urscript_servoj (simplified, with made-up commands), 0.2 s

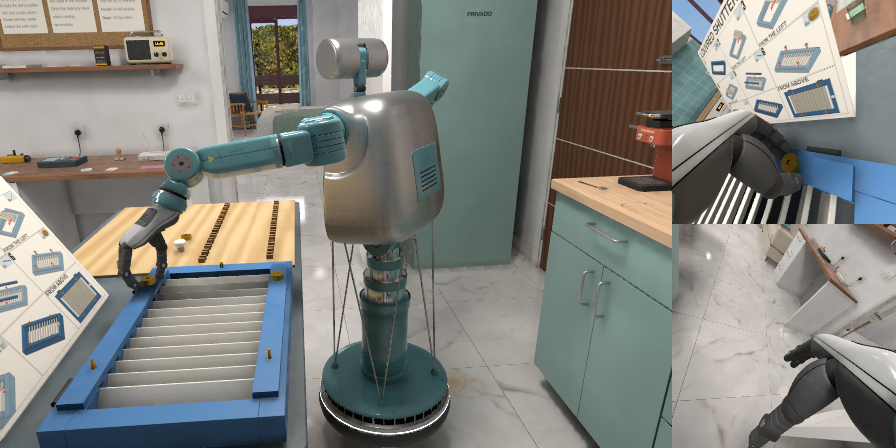R joints 27 111 -79 143 -10 -32 102, 261 -395 795, -8 0 -100, 100 0 -8, 96, tips 15 -12 123, 21 106 124, 4 106 125. L joints 91 132 -90 87 69 -57 49, 106 801 950, -1 0 -100, -10 -100 1, 32, tips 15 -23 124, 21 -71 126, 4 -70 125. Torso joints 247. Base. Camera -653 1304 1340, 51 -79 -33, -84 -54 -2
right: servoj([0.4764, 1.9426, -1.3801, 2.4911, -0.1732, -0.5669, 1.7855])
right: rq_move(0)
right: set_thumb([0.015, -0.012, 0.123])
right: set_index([0.021, 0.106, 0.124])
right: set_middle([0.004, 0.106, 0.125])
left: servoj([1.5840, 2.3026, -1.5689, 1.5247, 1.2110, -0.9912, 0.8569])
left: rq_move(169)
left: set_thumb([0.015, -0.023, 0.124])
left: set_index([0.021, -0.071, 0.126])
left: set_middle([0.004, -0.070, 0.125])
set_torso([0.247])
set_base([0.000, 0.000, 0.0000])

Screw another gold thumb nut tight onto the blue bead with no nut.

right: servoj([0.4766, 1.9440, -1.3791, 2.4924, -0.1722, -0.5665, 1.7854])
left: servoj([1.5091, 2.1969, -1.5329, 1.5145, 1.0795, -1.2563, 1.3986])
left: rq_move(194)
left: set_thumb([0.015, -0.028, 0.124])
left: set_index([0.021, -0.065, 0.125])
left: set_middle([0.004, -0.066, 0.125])
set_base([0.000, 0.000, 0.0004])
